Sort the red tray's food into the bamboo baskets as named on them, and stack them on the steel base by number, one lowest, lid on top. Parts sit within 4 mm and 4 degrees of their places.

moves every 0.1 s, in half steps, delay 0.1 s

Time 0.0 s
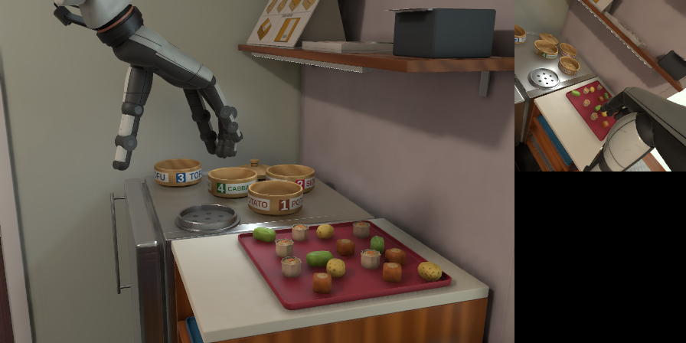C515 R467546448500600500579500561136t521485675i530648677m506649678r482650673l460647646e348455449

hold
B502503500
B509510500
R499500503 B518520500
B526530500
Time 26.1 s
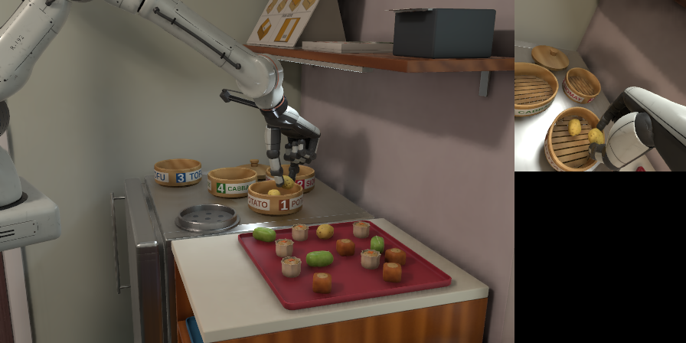C515 R518589564500600499563501578015t520543677i522594678m509563591r486560582l469559574e412475520

R497538499t501504499i501496499
R497528499t500501500i500499500
R497518499t500499500i500501500
Rt500499500i500501500
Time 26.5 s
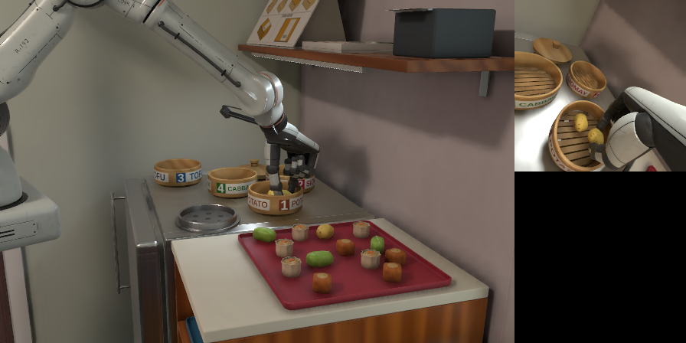C515 R518598564499600500563500578015t520542677i522594678m509563591r486560582l469559574e416478520

Rt500498500i500502500
Rt500498500i500502500
Rt500498500
Rt501496500i499500500m500499503r500499503l500499502
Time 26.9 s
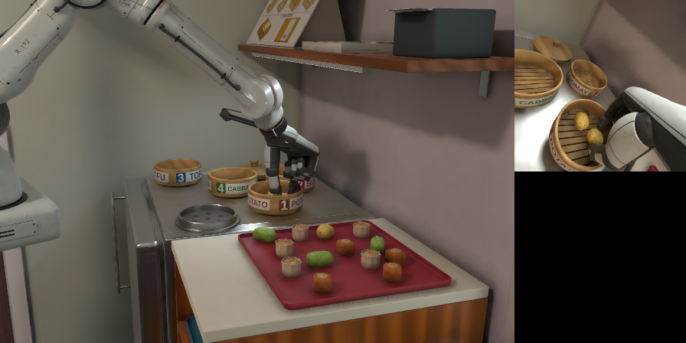C515 R518599564500600500563500578018t520540677i522597678m509563591r486560582l469559574e416478520

Ri500499500m500499508r500500505l501498505
Rm500499505r500499506l500499505
R499500498m500500503r500500505l501498507
Rm500500503l501498504
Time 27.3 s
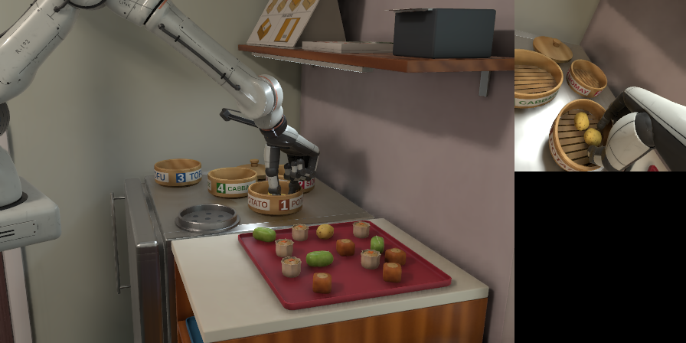C515 R518598564500600500563500578022t521536677i522597678m509562597r486559587l469557579e416478520

Rr500500503l501499504
Rm500500503r500500503
Rm499500503
R498488501m499500503r500499502
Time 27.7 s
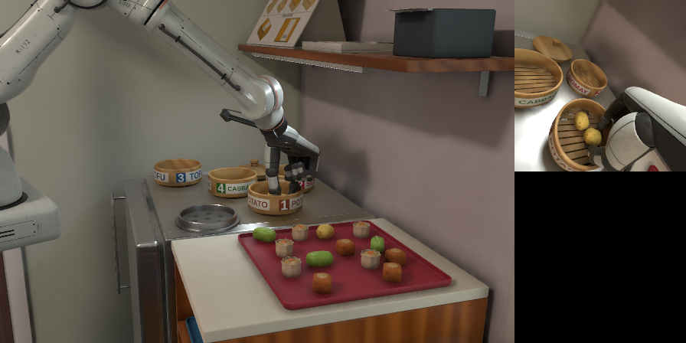C515 R518599564500600500563500578022t521536677i522597678m509562600r486559591l470556584e416478520

R498468501m500500503
R500454494t500496500i499503500m500500503r500499501
R504450483500502500500r500499501
R509462473500510500500
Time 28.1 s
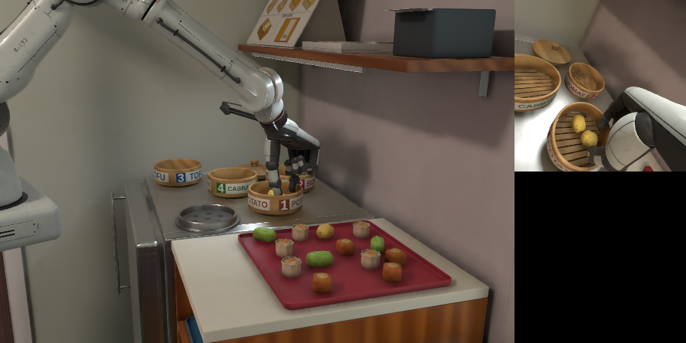C515 R518593563500600500563500578022t521536677i522598678m509561604r486558593l470556584e414476520

R514476460500524500500i500501500
R514488454500534500500m500500501
R515492456500536500500
R515494457500538500500
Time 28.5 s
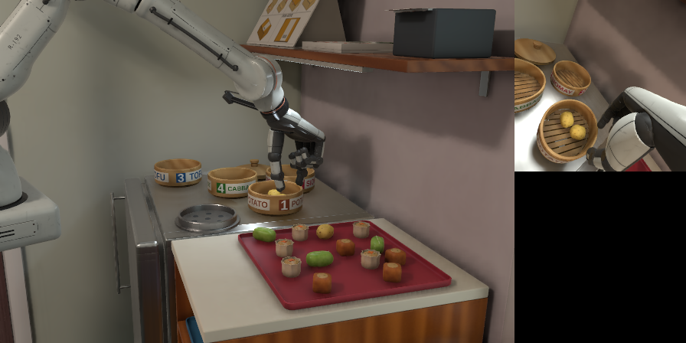C515 R521588555500600500575500567027t521533677i521600678m509561605r486557594l470556584e411473517

R515498457499538498500
R515498456497538499500
R515498456497536499500
R515498457497536499500
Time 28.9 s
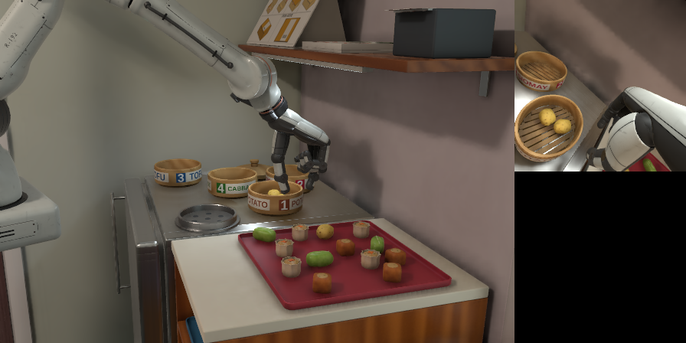C515 R525587546499600501591500542027t521533677i521600678m509561606r486557594l470556584e409472516

R515498457497536499500
R514498458499536498500
R514498458499536498500
R514498460497536499500
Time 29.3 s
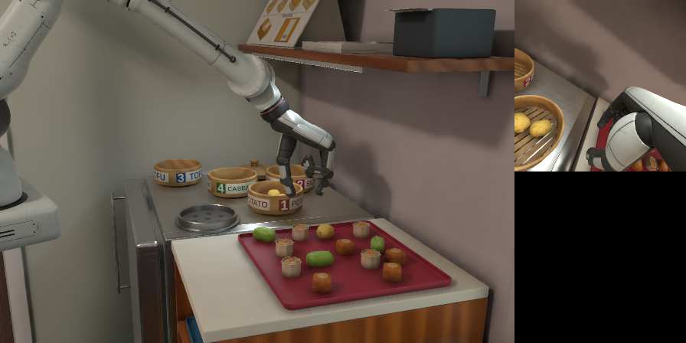C515 R529587536500600501599500516027t521533677i521600678m509561606r486557594l470556584e408471516

R515500457498536501500
R515502457498538501500
R515504456496538500500
R515506457496538500500
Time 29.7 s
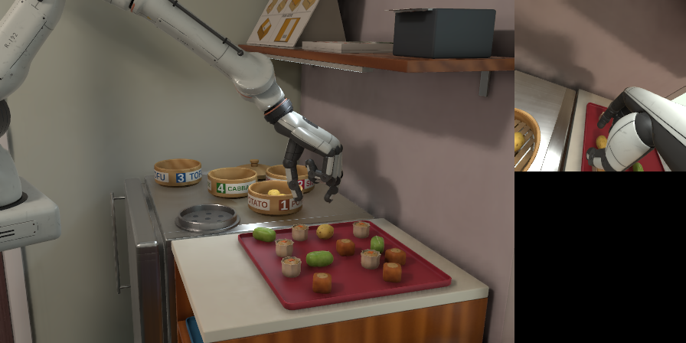C515 R532588527499600502599501487027t521533677i521600678m509561606r486557594l470556584e410472516

R515510457497536499500
R512514461497532499500
R510518470498522501500
R504520483498510501500
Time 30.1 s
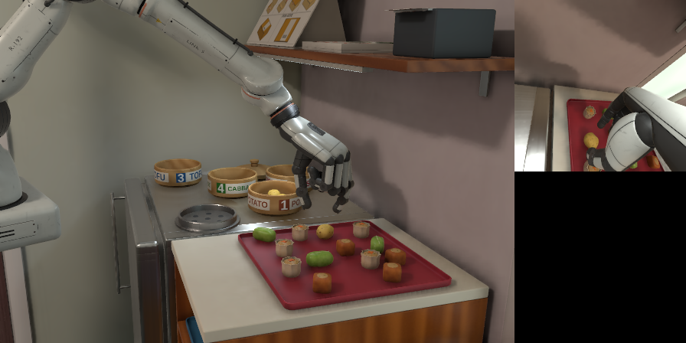C515 R536590517500600501592500461027t521533677i521600678m509561606r486557594l470556584e414475516

R502510493
hold
hold
hold
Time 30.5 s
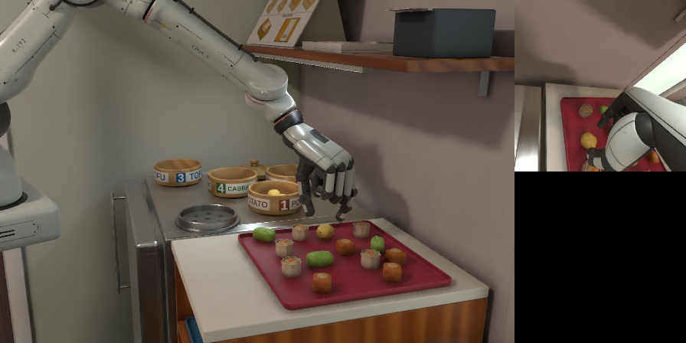C515 R537593515500600501590501457027t521533677i521600678m509561606r486557594l470556584e416477516

R498516501
R499534503
R499540503
R498532501t501504500i500497500
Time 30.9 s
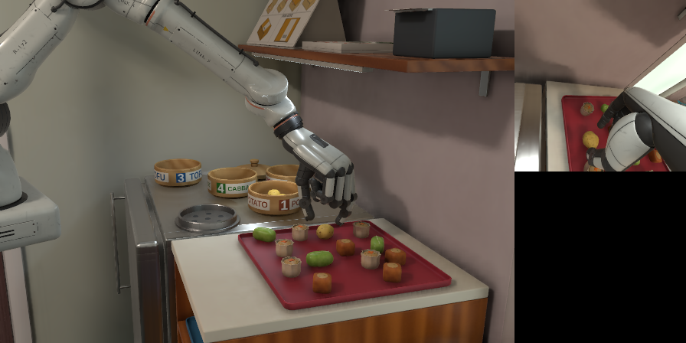C515 R537597515500600500590500457027t521533677i521600678m509561606r486557594l470556584e418479516

R497518499t501506500i500495500
R497508499i500495500
Rt500505500i500494500
Rt500504500i500494500
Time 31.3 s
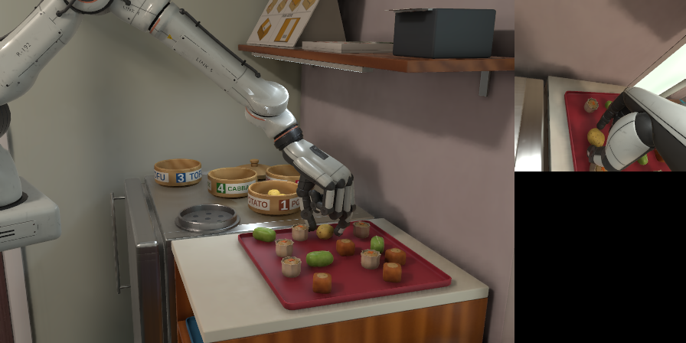C515 R537602515500600500590500457020t522538677i522596678m509561606r486557594l470556584e420481516

Rt500504500i500494500
Rt500501499i500498499
R498498501t500505498i500495498m500500497r500500498l501500499
Rt500506498i500494498m500499495r500500496l501500496
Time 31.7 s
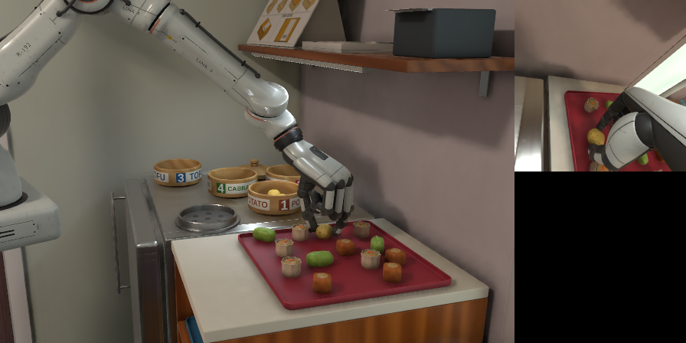C515 R537602515500600500590500457016t522540677i522593679m509561606r486557594l470556584e420481516

Rr500500496
R497496499m500500495r500500496l501501496
R497492499i501495499m500500495r500500496l501501496
R498478501r500501496
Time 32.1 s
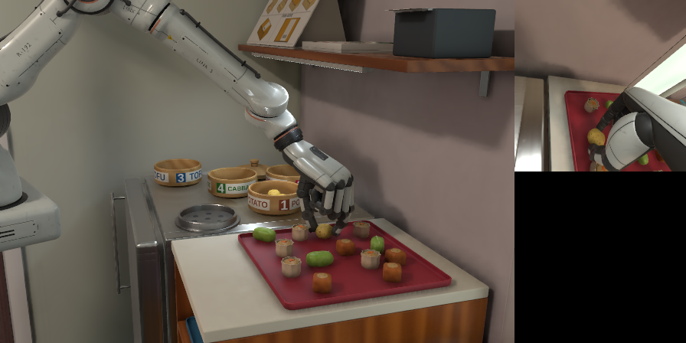C515 R537602515500600500590500457015t521540676i521592678m509561600r486557589l470556580e420481516

R498464501m500500496r500501496l500501497
R498450501m500500496r500501496l500501497
R494444507500502500500
R484442524500504500500m500501497r499502498l500501498
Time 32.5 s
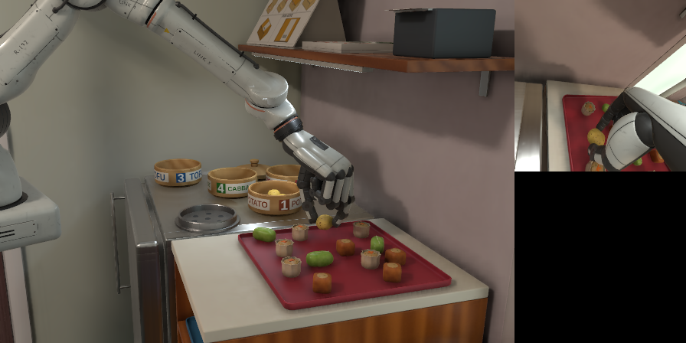C515 R537595515500600500590500457015t521540676i522592678m509561595r486557584l470558576e417478516

R470444544498508501500
R455460565498510501500
R444478582501512502500m500501499r500502499
R438492589501514502500
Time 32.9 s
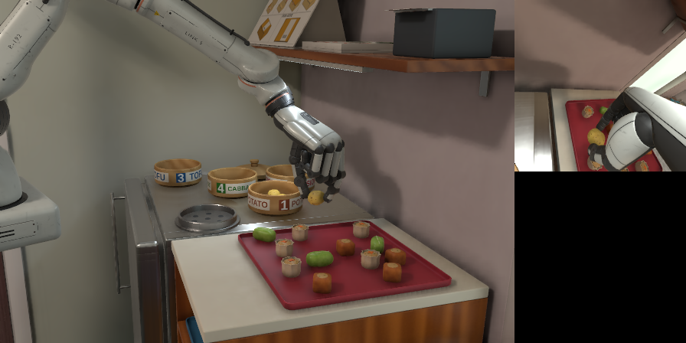C515 R532584524501600500588499452015t521540676i522592678m509562592r486559582l469559574e410473520

R440496588499514503500
R440500588499512503500
R440502588501512502500
R442506583501512502500
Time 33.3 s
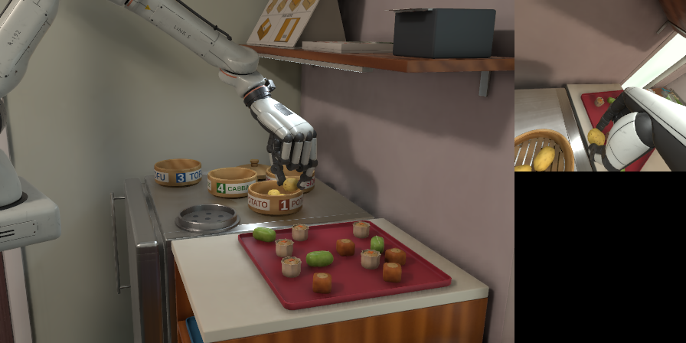C515 R519583544501600500582499443016t521540676i522592678m509563591r486561582l469559574e403470527

R448510576501510502500
R461518558501506502500
R472528539
R486542518
